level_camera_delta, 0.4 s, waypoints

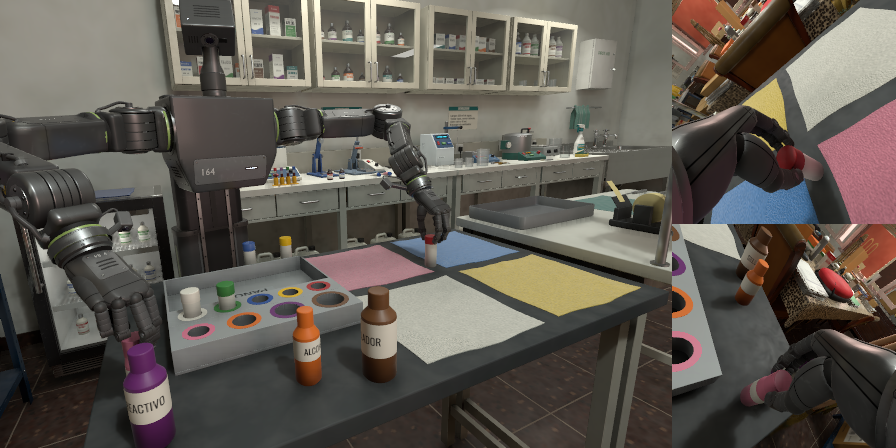R -255 239 413, 0 100 0, 88 0 -48, 23, tips 13 20 105, 21 54 106, 5 55 106, -8 34 56, -18 33 50. L 222 253 874, 0 100 0, -60 0 80, 26, tips 13 -18 105, 20 -56 106, 5 -57 106, -8 -34 56, -18 -33 51. Base. Camera 327, -1 23 97, 100 4 0

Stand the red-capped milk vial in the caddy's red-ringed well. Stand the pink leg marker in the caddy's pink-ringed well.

R500500500500500500483t502520494i498490497m500492496r500500497l501500498 L500500500500500500483t502480495i499508497m500509496r500500497l500500498
